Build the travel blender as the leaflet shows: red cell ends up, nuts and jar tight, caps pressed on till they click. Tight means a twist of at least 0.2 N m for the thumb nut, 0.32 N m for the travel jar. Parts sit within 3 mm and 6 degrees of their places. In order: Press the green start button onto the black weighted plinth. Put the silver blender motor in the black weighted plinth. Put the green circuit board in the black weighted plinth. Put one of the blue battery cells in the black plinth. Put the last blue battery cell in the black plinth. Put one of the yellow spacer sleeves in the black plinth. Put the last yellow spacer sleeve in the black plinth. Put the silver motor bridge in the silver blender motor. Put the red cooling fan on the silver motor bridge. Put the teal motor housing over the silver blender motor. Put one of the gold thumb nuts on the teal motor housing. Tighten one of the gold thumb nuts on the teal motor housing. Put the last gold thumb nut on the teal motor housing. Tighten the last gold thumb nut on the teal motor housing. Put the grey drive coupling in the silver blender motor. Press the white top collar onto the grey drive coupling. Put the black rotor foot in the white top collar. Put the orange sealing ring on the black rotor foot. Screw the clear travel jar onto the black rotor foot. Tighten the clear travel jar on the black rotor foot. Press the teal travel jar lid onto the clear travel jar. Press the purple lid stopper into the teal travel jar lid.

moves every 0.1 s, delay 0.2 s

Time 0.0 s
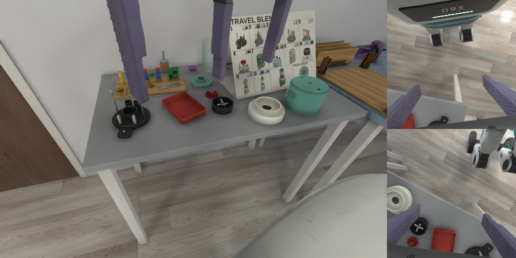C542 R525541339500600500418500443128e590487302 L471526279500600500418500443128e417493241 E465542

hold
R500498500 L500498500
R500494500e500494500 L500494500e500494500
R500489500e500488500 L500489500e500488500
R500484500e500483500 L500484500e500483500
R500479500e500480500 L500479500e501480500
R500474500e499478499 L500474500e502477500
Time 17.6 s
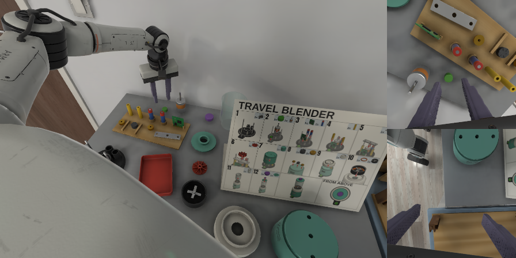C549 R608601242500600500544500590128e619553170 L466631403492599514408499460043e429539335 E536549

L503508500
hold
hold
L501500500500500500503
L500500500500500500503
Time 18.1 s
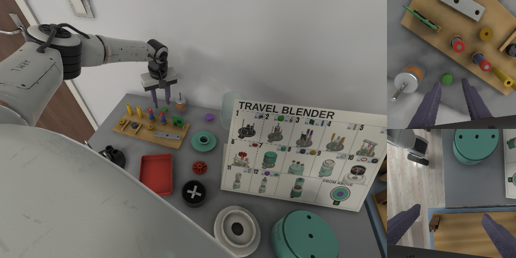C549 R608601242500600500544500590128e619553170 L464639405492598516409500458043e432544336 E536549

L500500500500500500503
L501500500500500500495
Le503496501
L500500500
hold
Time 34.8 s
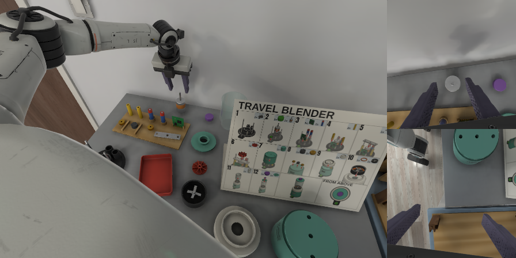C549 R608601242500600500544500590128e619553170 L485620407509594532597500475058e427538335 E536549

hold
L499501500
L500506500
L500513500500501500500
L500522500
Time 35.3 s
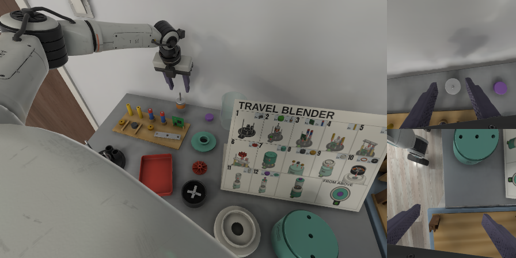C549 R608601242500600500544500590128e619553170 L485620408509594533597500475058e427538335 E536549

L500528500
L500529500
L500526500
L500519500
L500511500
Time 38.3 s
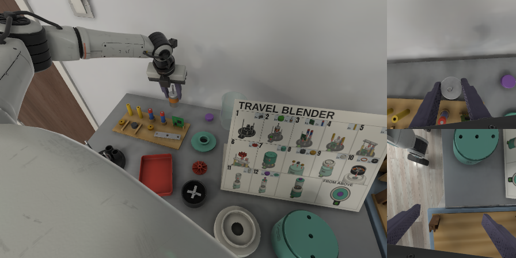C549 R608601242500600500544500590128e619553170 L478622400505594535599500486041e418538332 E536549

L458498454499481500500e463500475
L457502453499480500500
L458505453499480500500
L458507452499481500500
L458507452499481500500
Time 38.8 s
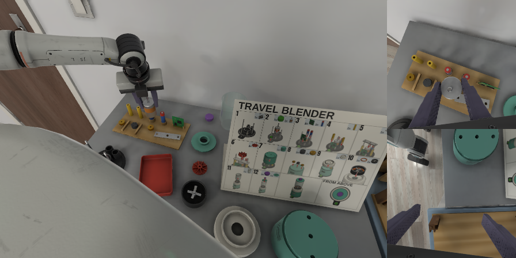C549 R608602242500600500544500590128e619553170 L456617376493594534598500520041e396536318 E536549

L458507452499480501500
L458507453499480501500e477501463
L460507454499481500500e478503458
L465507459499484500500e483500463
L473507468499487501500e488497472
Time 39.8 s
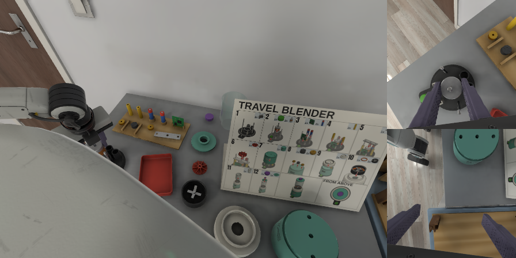C549 R608601242500600500544500590128e619553170 L420625336476594525571500570041e375536286 E536549

hold
hold
L501499501
hold
hold
hold
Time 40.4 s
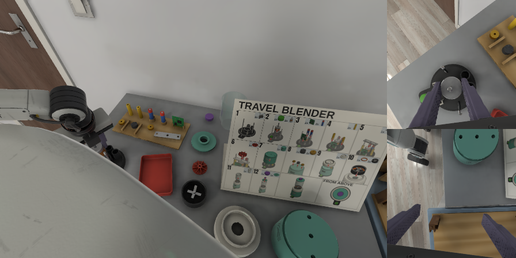C549 R608601242500600500544500590128e619553170 L420626336476594524571500571041e375536286 E536549

L500501499
L501504498
L501506498
L500507499
L499510499
L500513499
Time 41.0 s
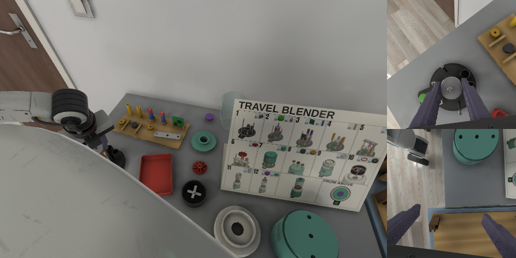C549 R608601242500600500544500590128e619553170 L421628335476594524571500571041e375536287 E536549

L500511500
L501507500
L501503499
L500500500
hold
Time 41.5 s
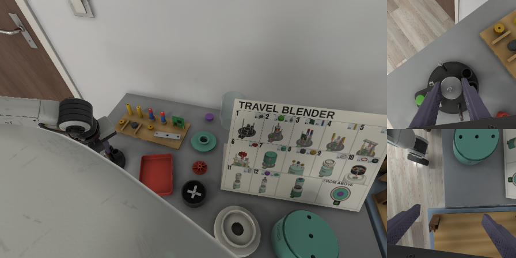C549 R608601242500600500544500590128e619553170 L420634335476594524571500571041e377536291 E536549

hold
L500500500500500500514
L500500500500500500509
hold
hold
hold
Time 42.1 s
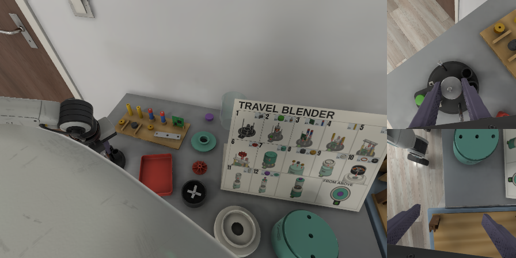C549 R608601242500600500544500590128e619553170 L420634335476594524571500571050e377536291 E536549

hold
hold
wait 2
L500492500
L500482500
L500469499
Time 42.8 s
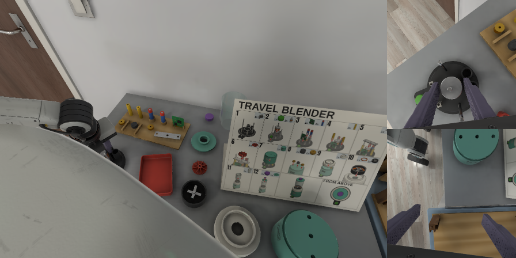C549 R608601242500600500544500590128e619553170 L420634335476594524571500571050e377536291 E536549

L500460500e494503481
L502460501e496505487
L505467504499499500497e500505499
L515483511498496499500
L527498520497494497504
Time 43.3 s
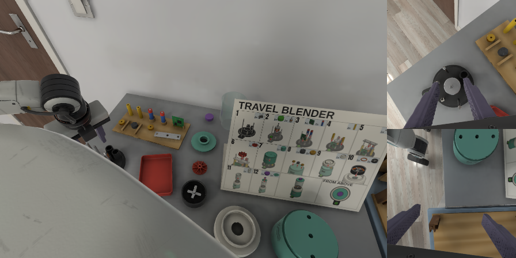C549 R608601242500600500544500590128e619553170 L421617335476594525571500571050e374537283 E536549

L539507527496492495500
L546510532495490494496
L549511534495490494500
L549512534496490493497
L549513533497490493500
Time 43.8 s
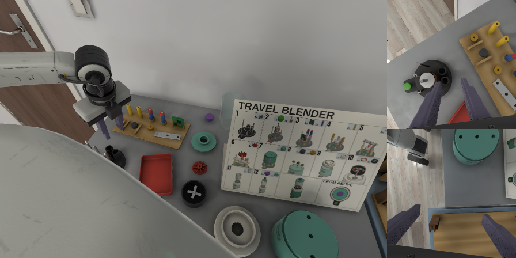C549 R608601242500600500544500590128e619553170 L438616347480597515561501579040e385537305 E536549

L549513534497490493496
L549512534497490492500e543501530
L548512534498490492500e543501525
L544510532498491493500
L537509527499493494497
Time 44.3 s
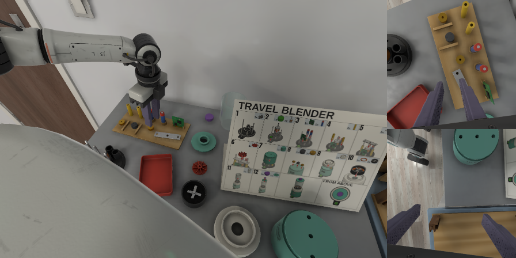C549 R608601242500600500544500590128e619553170 L465623366490599503544501590033e409537327 E536549

L525507519500495495500
L514504512500497497500
L506502506
hold
hold
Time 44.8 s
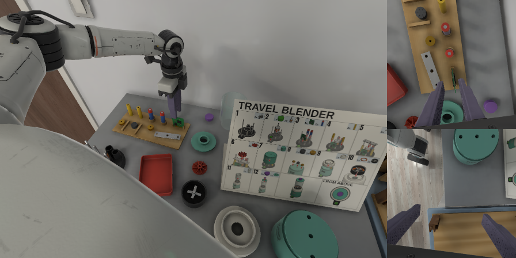C549 R608601242500600500544500590128e619553170 L483627378499600499533501595030e426539335 E536549

hold
hold
hold
L499500500
hold
hold
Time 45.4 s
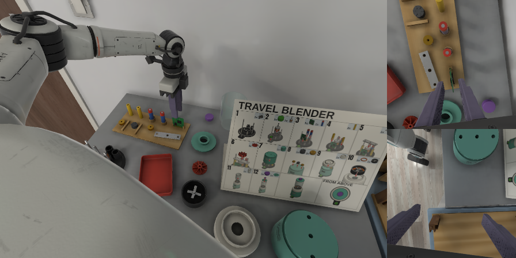C549 R608601242500600500544500590128e619553170 L484627379500600500533500595030e427539335 E536549

hold
L501508500500500499488
L502515500
L501517500
L500514500
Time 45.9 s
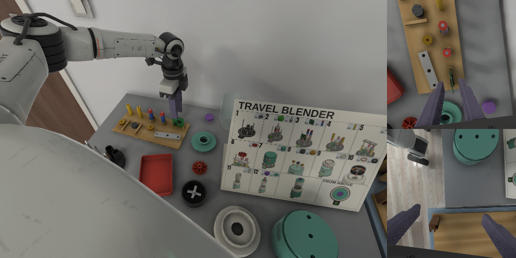C549 R608601242500600500544500590128e619553170 L484629379500600500533500595030e426540335 E536549

L500509500
L500505500
hold
hold
L500500500501500500482
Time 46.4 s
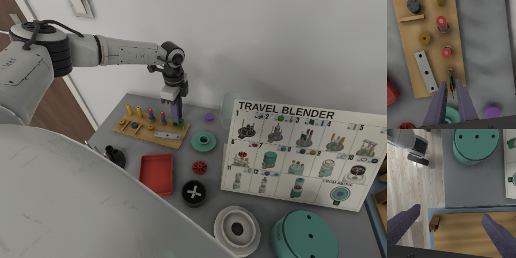C549 R608601242500600500544500590128e619553170 L484635379500600500533500595018e428543335 E536549

hold
hold
hold
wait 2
L500492500
L499483500
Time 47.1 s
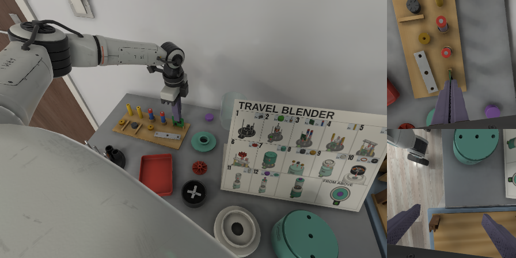C549 R608601242500600500544500590128e619553170 L484635379500600500533499595001e428543335 E536549

L495478497
L489476491
L478478482499502500500
L466481473499504500500
L459482468499504500500
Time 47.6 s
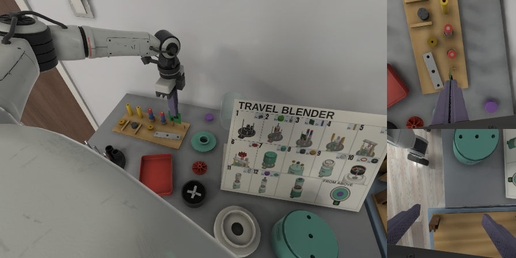C549 R608601242500600500544500590128e619553170 L480625376500600501533499594001e422539333 E536549

L457482466500504500500
L456482465499504500500
L455482465499504500500
L455482465499504500500
L456482465499504501500
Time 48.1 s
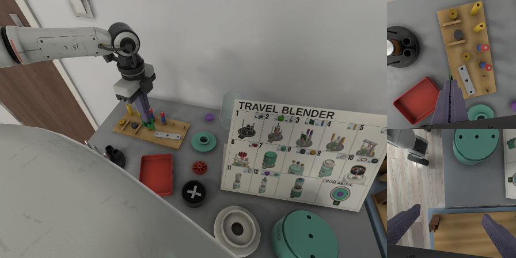C549 R608601242500600500544500590128e619553170 L457614358501600501540499592001e397536318 E536549

L456481465499504501500e469506451
L456482465498504500500e473510448
L456488465498504500500e476509444
L457496466499504501500e482507444
L463512471499503501500
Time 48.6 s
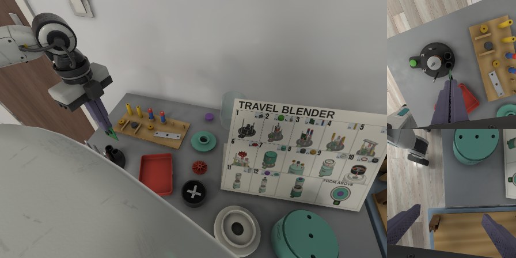C549 R608601242500600500544500590128e619553170 L432604339501600501547499588001e377538291 E536549

L472527479499502500500
L482537487
L491538493e499500492
L496529497500501501500e500504499
L499517499e501503503
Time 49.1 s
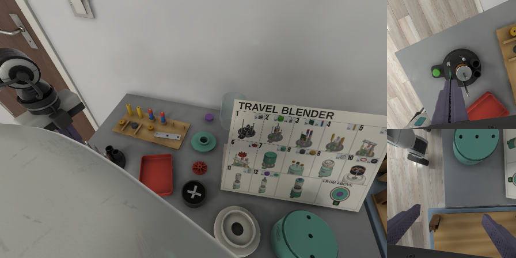C549 R608602242500600500544500590128e619553170 L417617326501600500551500586001e371540267 E536549

L501508500500500500500e500498503
Le500500501
hold
hold
L498501501498500496500
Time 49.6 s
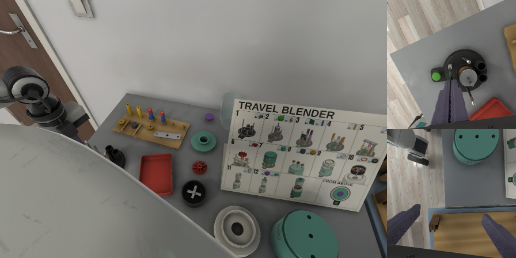C549 R608601242500600500544500590128e619553170 L416623326501600500551500586001e371540268 E536549

L497503502495500492500
L498505502
L500506501
L499503500
L498501500
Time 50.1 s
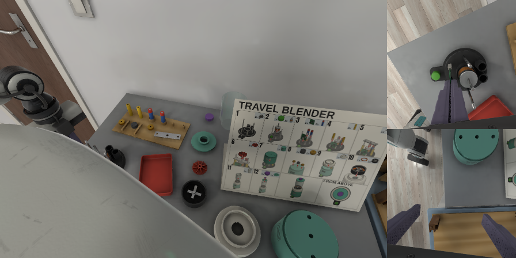C549 R608601242500600500544500590128e619553170 L415625326508600495551500586001e371541268 E536549

L500502500502500504500
L502504499504500507500
L502507499504500505500
L501510499
L500511500
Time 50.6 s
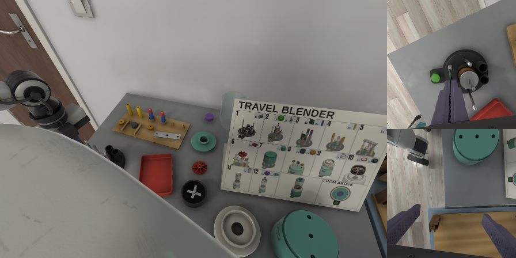C549 R608601242500600500544500590128e618553170 L416627326501600499551500586001e371540269 E536549

L500511500
L500509500
L500507500
L500504500
Le500502499
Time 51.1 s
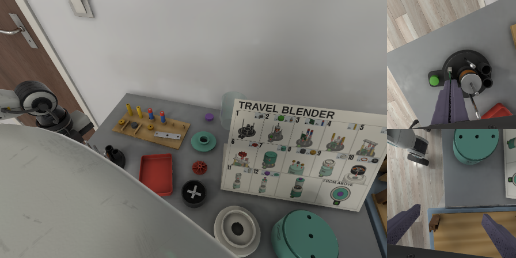C549 R608601242500600500544500590128e619553170 L416632326501600500551500586001e371539271 E536549

hold
hold
L500500500500500500514
L500500500500500500508
hold
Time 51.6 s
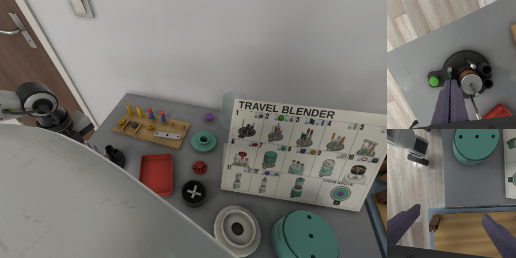C549 R608601242500600500544500590128e619553170 L416633326501600500551500586001e371540271 E536549

hold
hold
hold
hold
hold
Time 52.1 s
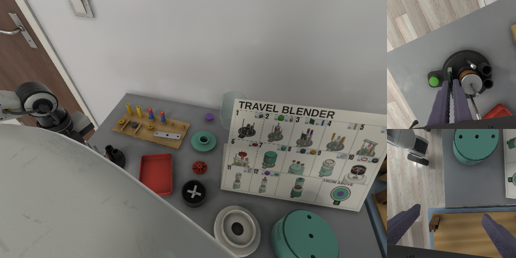C549 R608601242500600500544500590128e619553170 L416633326501600500551500586008e371540271 E536549

hold
hold
L501500500
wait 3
L500493500
L500483500499500501500
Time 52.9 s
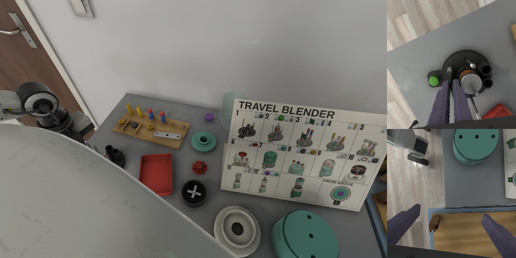C549 R608601242500600500544500590128e619553170 L416633326501600500551500586008e371540271 E536549

L499469500e499500493
L501459500e499501491
L504462503500501500500e500502498
L508472509500503500505
L518487521499506500500
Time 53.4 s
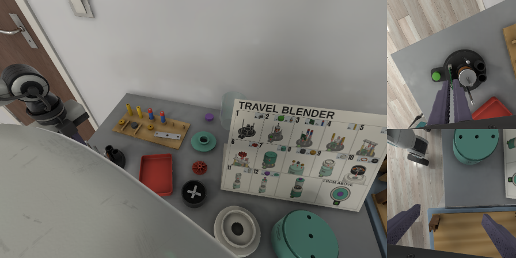C549 R608601242500600500544500590128e619553170 L416620326500600500551500586008e371540268 E536549

L527501531499509500509
L534508539500511500500
L537509542501512500504
L538509543501513500500
L539511544501513500505
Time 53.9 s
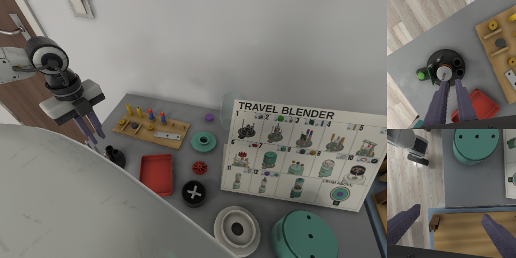C549 R608602242500600500544500590128e619553170 L428615339500600499562501578017e375538287 E536549

L539512544501513500500
L538511544501513500504
L538511544501513500500e542498541
L538511543501512499503e544498536
L534510540501511499500e543500528
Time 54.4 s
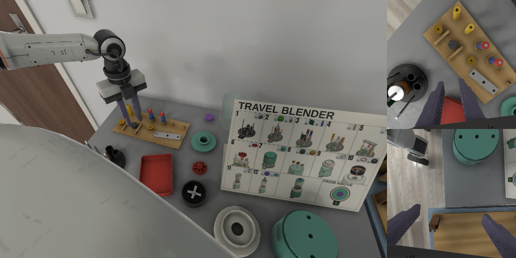C549 R608602242500600500544500590128e619553170 L449621363499600499580502560030e395536317 E536549

L528508534502510500500
L519506523502507500500
L511504514501504499500
L504502507
L501500503501500500504
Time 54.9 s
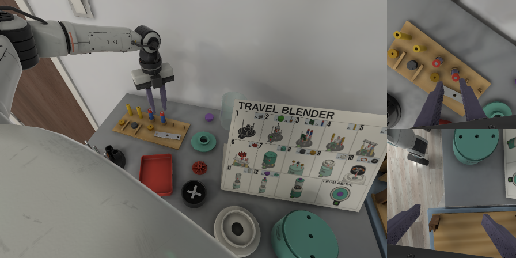C549 R608601242500600500544500590128e618553170 L467626382499600499590501544033e417537331 E536549

hold
hold
L499500500
L499500500500500500497
hold
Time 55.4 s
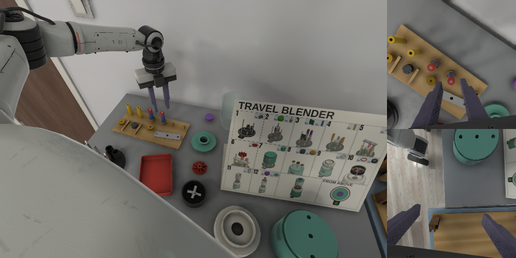C549 R608601242500600500544500590128e619553170 L468626384499600500591501542037e419537332 E536549

hold
L500508500
L500515500
L500517500
L500514500
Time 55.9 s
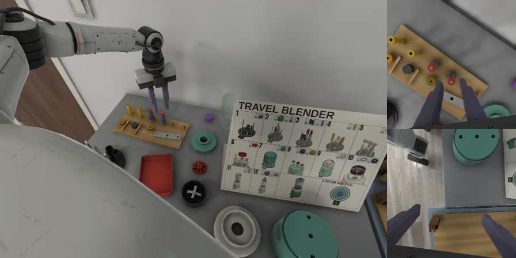C549 R608601242500600500544500590128e619553170 L468627384499600500591501542034e419538332 E536549

L500509500
L500504500
L500501500
hold
L500500500500500499466
